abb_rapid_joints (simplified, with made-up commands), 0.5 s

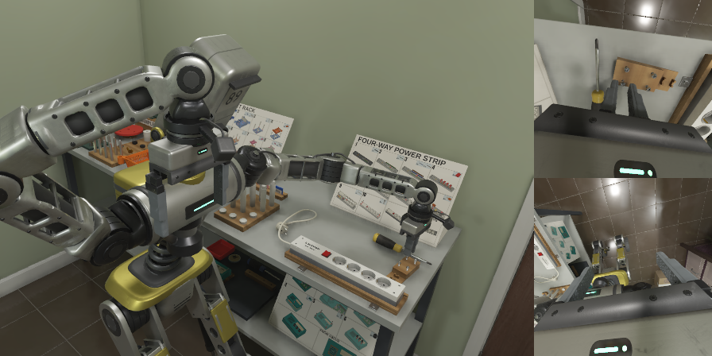R joints 164 40 -115 97 -33 111 -125, 282 -192 471, 0 0 -100, 0 -100 0, 110. L joints 59 66 -55 61 76 -90 -17, 453 552 59, 0 0 -100, -14 -99 0, 18. Torso joints 378. Base. Camera 672 -543 793, -52 72 -45, 79 61 5
T_ROB_R: MoveAbsJ [164.3,40.2,-114.8,96.5,-32.9,111.3,-125.1], v10, fine, tool0;
T_ROB_R: g_MoveTo 110.0;
T_ROB_L: MoveAbsJ [59.1,66.2,-54.5,61.0,76.5,-90.2,-17.1], v10, fine, tool0;
T_ROB_L: g_MoveTo 18.3;
Set_torso [377.9];
Set_base [0.0,0.0,0.0];

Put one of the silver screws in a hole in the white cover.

T_ROB_R: MoveAbsJ [164.3,40.3,-114.8,96.7,-33.0,111.2,-125.1], v10, fine, tool0;
T_ROB_L: MoveAbsJ [57.7,65.7,-55.5,60.1,76.7,-87.7,-17.1], v40, fine, tool0;
Set_base [-0.1,0.0,0.0];
